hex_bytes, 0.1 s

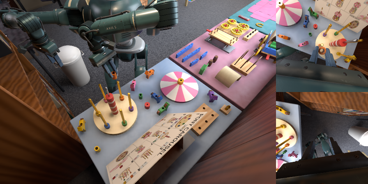R -437 501 531, 0 100 0, -87 0 49, 49. L -137 506 452, 34 90 -28, -64 0 -77, 22. Base. Camera 750, -3 83 56, 100 3 0

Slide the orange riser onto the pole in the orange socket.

8008008008008008008E082F80083F800800800FFF800800800
